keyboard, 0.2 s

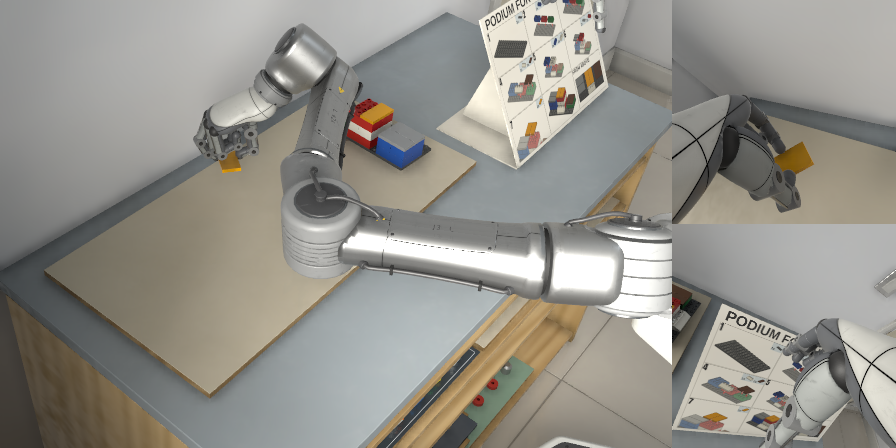R 491 680 1388, 0 100 0, -54 0 84, 104, tips 9 -10 133, 25 112 135, 7 113 135, -11 113 131. L -105 867 1130, -2 100 4, 96 1 28, 12, tips 16 -31 123, 18 -71 124, 7 -47 69, -11 -45 61. Base. Camera 979, 6 66 75, 100 -9 0

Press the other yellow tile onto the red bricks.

L> d39 w38 i1 e9 x12 middle 0 -1 -1 ring 0 -1 -1
